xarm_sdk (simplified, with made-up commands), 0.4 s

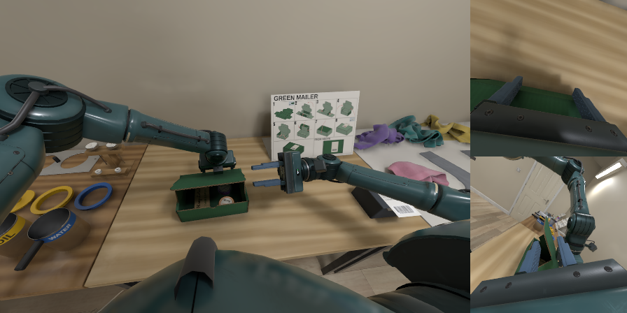R 375 -122 202, 2 100 0, 65 -1 76, 34. L 535 -22 78, 43 -1 -90, -2 -100 0, 99. Base. Head -10 43. Camera 110 -15 535, 72 -13 -68, -18 -98 0
right.set_servo_cartesian([375.3, -122.4, 201.8, 90.3, -40.4, 178.7])
right.set_gripper_position(263)
left.set_servo_cartesian([535.4, -21.6, 77.9, -180.0, -25.5, -0.9])
left.set_gripper_position(768)
base.move(0.0, 0.0, 0.0)
head.move(-10.1, 43.0)

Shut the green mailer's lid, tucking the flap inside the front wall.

right.set_servo_cartesian([375.8, -122.2, 201.4, 90.2, -40.3, 178.8])
left.set_servo_cartesian([534.7, -20.5, 75.7, -180.3, -28.0, -0.3])
head.move(-9.9, 42.9)
